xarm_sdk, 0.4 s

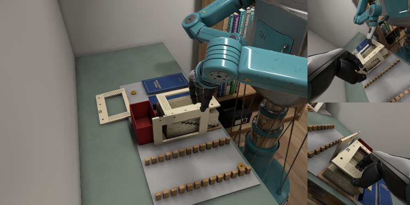R 356 -15 129, 6 7 -100, 100 -1 6, 29, tips 14 25 124, 24 69 125, 6 69 126. L 511 230 312, 0 0 -100, 1 100 0, 20, tips 16 -29 125, 24 -64 125, 6 -64 126. Base. Camera 756 698 748, -18 -75 -64, -96 28 -5
right.set_servo_cartesian([355.7, -15.2, 128.8, 176.7, -3.8, 89.4])
right.set_gripper_position(254)
right.move_thumb(14.5, 24.9, 124.2)
right.move_index(23.7, 68.6, 125.5)
right.move_middle(6.3, 68.7, 125.7)
left.set_servo_cartesian([511.2, 229.6, 311.9, -179.7, 0.1, 179.2])
left.set_gripper_position(178)
left.move_thumb(15.5, -29.2, 124.8)
left.move_index(23.6, -64.4, 125.3)
left.move_middle(6.4, -64.1, 125.7)
base.move(0.0, 0.0, 0.0)

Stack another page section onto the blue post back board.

right.set_servo_cartesian([355.6, -15.2, 121.9, 176.6, -3.8, 89.4])
right.set_gripper_position(121)
right.move_thumb(16.3, 42.1, 120.1)
right.move_index(22.6, 59.4, 123.2)
right.move_middle(5.8, 58.2, 121.9)
left.set_servo_cartesian([511.1, 229.6, 311.9, -179.7, 0.1, 179.2])
left.move_thumb(15.6, -28.7, 125.0)
left.move_index(23.6, -64.1, 125.3)
left.move_middle(6.4, -64.8, 125.8)
